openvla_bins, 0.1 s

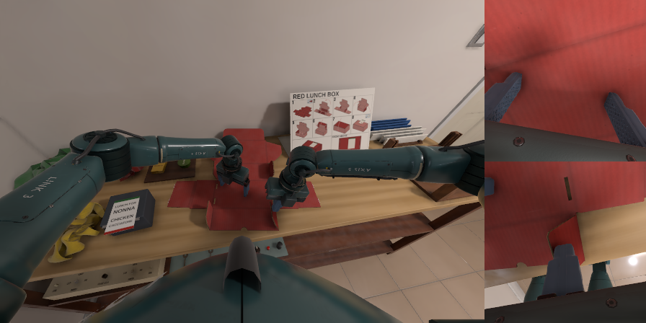R 110 150 530, -17 71 68, 99 11 12, 0. L -34 105 647, 1 71 70, 87 34 -36, 99. Base. Head 0 44. Camera 1338, 0 -72 -69

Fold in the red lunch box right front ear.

123 125 122 128 135 128 0 128 128 128 128 128 128 232 128 128 128 128 128
